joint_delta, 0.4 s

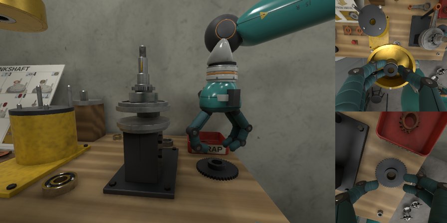R joints 119 64 -93 110 -82 74 -34, 482 -142 43, 1 0 -100, 24 -97 0, 46, tips 0 -33 129, 12 31 130, -12 30 130. L joints 151 79 -91 107 -56 100 -42, 427 205 303, 1 0 -100, -21 -98 0, 22, tips 0 21 144, 12 -18 146, -12 -18 146. Torso joints 387. Base. Head -5 8. Camera 188 -8 171, 99 -9 -14, -9 -100 0

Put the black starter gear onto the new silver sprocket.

R476491492497475481506501t500499501i500500500m500500500 L502499501498502503500486t500465481i500530486m500530486
